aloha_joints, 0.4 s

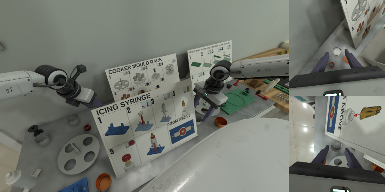R joints 34 105 -60 117 -90 62 -67, 284 -494 874, 0 0 -100, 99 -14 0, 68. L joints 101 3 -118 68 -72 47 8, 587 -67 928, 24 -31 -92, -78 -63 0, 68. Torso joints 387. Base. Camera 138 -47 1361, 59 -41 -69, -57 -82 0
[1.764, 0.060, -2.057, 1.182, -1.250, 0.822, 0.144, 0.53, 0.596, 1.836, -1.044, 2.041, -1.563, 1.090, -1.164, 0.53, 0.387, 0.000, 0.000, 0.000]

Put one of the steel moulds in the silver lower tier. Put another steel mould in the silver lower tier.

[1.683, -0.030, -2.145, 1.092, -1.335, 0.709, 0.349, 0.53, 0.596, 1.836, -1.044, 2.041, -1.563, 1.090, -1.164, 0.53, 0.387, 0.000, 0.000, 0.000]
